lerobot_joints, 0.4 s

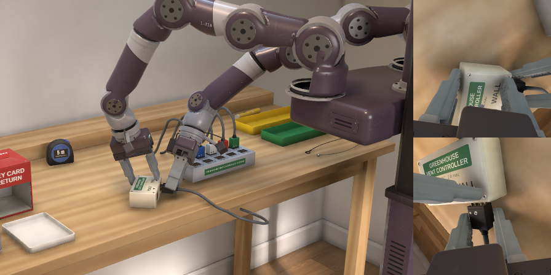R joints -49 90 12 30 52 39 -31, 373 341 28, -17 57 -80, 61 -58 -54, 30. L joints 36 81 -16 88 -159 -43 83, 429 387 48, -5 -34 -94, -68 -68 28, 54. Torso joints 785. Camera -885 1323 715, 71 -62 -33, -65 -76 3
{"right_j1.pos": -48.9, "right_j2.pos": 89.6, "right_j3.pos": 12.2, "right_j4.pos": 29.9, "right_j5.pos": 52.3, "right_j6.pos": 39.4, "right_j7.pos": -31.2, "right_grip.pos": 32, "left_j1.pos": 35.6, "left_j2.pos": 81.2, "left_j3.pos": -15.6, "left_j4.pos": 87.9, "left_j5.pos": -159.0, "left_j6.pos": -42.6, "left_j7.pos": 83.4, "left_grip.pos": 57, "t1.pos": 784.6}

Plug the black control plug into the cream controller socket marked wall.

{"right_j1.pos": -49.0, "right_j2.pos": 92.5, "right_j3.pos": 8.8, "right_j4.pos": 27.9, "right_j5.pos": 50.2, "right_j6.pos": 39.3, "right_j7.pos": -27.9, "right_grip.pos": 0, "left_j1.pos": 35.6, "left_j2.pos": 81.1, "left_j3.pos": -15.0, "left_j4.pos": 89.4, "left_j5.pos": -157.7, "left_j6.pos": -41.6, "left_j7.pos": 82.5, "left_grip.pos": 56, "t1.pos": 784.2}
